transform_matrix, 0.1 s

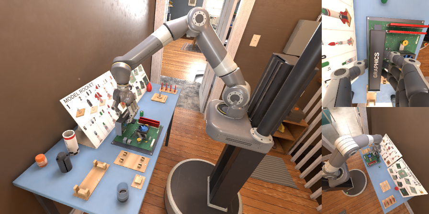R 602 133 129, -4 1 -100, -100 0 4, 30, tips 0 -29 175, 30 25 178, 0 25 178, -30 25 178. Base. Camera 283 764 672, 16 -82 -55, -96 -26 11
matrix: 0.005 -0.999 -0.043 0.602 -1.000 -0.005 0.009 0.133 -0.009 0.043 -0.999 0.129; gripper: 0.030; thumb: 0.000 -0.029 0.175; index: 0.030 0.025 0.178; middle: 0.000 0.025 0.178; ring: -0.030 0.025 0.178
base: 0.000 0.000 0.000

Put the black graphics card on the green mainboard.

matrix: 0.005 -0.999 -0.044 0.602 -1.000 -0.005 0.003 0.133 -0.003 0.044 -0.999 0.119; gripper: 0.016; thumb: 0.000 -0.003 0.165; index: 0.030 0.011 0.174; middle: 0.000 0.011 0.174; ring: -0.030 0.010 0.173
